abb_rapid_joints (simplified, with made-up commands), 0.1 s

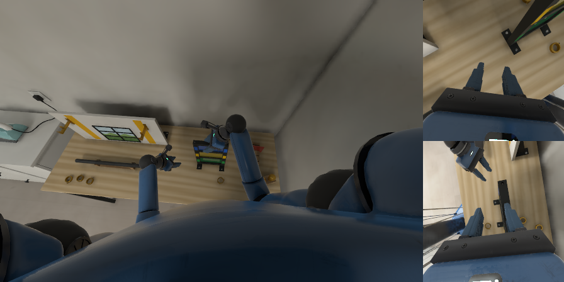R joints -11 0 123 28 -106 128, 427 -44 329, 13 48 -87, 97 -25 0, 48. L joints 4 -7 94 27 -72 116, 450 146 131, 29 -41 -87, -82 -57 0, 42. Torso joints 842. Base. Camera 96 -11 989, 47 -8 -88, -16 -99 0
T_ROB_R: MoveAbsJ [-11.4,-0.2,122.8,27.7,-106.2,127.7], v10, fine, tool0;
T_ROB_R: g_MoveTo 47.7;
T_ROB_L: MoveAbsJ [3.9,-7.2,93.7,26.6,-71.8,116.0], v10, fine, tool0;
T_ROB_L: g_MoveTo 42.2;
Set_torso [842.1];
Set_base [0.0,0.0,0.0];

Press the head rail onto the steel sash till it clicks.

T_ROB_R: MoveAbsJ [-14.5,-4.7,129.0,27.1,-106.6,131.0], v300, fine, tool0;
T_ROB_L: MoveAbsJ [3.8,-7.2,93.6,26.6,-71.8,116.0], v10, fine, tool0;
Set_base [-0.1,0.0,0.0];
